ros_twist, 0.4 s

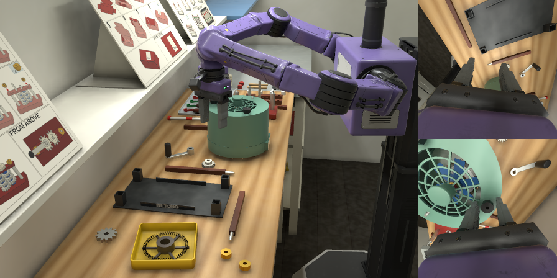R 563 -18 180, 0 0 -100, 93 37 0, 39. L 545 307 232, 0 0 -100, 79 -61 0, 55. Base. Camera 467 1473 704, 7 -91 -41, -100 -6 -3

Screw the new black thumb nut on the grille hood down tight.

right_twist: {linear: {x: -0.002, y: -0.001, z: 0.002}, angular: {x: 0.00, y: -0.01, z: 1.08}}
right_gripper: {position: 0.000}
left_twist: {linear: {x: 0.000, y: 0.000, z: 0.000}, angular: {x: 0.00, y: 0.00, z: 0.00}}
left_gripper: {position: 0.055}
cmd_vel: {linear: {x: 0.000, y: 0.000}, angular: {z: 0.000}}
